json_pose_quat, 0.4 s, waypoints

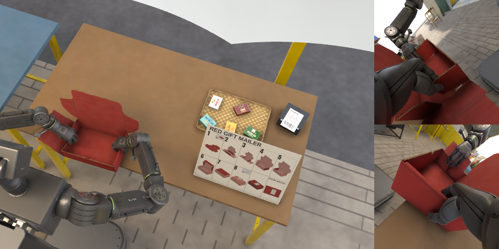R 453 -131 829, 0 5 -100, -6 100 5, 24, tips 13 22 104, 17 58 105, 3 59 105, -10 58 102, -23 58 92. L 399 106 856, -1 -8 -100, 3 100 -8, 0, tips 13 -32 104, 16 -42 105, 4 -44 105, -11 -44 103, -23 -40 92. Base. Camera -138 -606 2533, 44 12 -89, 34 -94 4
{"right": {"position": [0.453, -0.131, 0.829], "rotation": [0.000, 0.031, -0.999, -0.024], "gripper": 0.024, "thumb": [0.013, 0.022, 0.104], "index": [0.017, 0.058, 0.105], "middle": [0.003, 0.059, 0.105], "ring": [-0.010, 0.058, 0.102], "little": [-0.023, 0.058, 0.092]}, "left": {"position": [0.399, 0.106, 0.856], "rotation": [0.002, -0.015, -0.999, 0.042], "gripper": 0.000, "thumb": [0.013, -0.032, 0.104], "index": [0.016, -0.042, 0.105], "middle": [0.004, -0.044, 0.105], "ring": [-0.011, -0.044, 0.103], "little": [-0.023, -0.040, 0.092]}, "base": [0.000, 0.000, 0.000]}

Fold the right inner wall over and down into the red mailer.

{"right": {"position": [0.454, -0.136, 0.834], "rotation": [0.000, 0.027, -0.997, -0.066], "gripper": 0.006, "thumb": [0.014, 0.038, 0.100], "index": [0.017, 0.050, 0.103], "middle": [0.003, 0.055, 0.104], "ring": [-0.011, 0.056, 0.101], "little": [-0.024, 0.057, 0.092]}, "left": {"position": [0.400, 0.106, 0.855], "rotation": [0.001, -0.014, -0.999, 0.043], "thumb": [0.013, -0.048, 0.098], "index": [0.017, -0.035, 0.102], "middle": [0.004, -0.039, 0.102], "ring": [-0.010, -0.039, 0.101], "little": [-0.023, -0.041, 0.092]}}
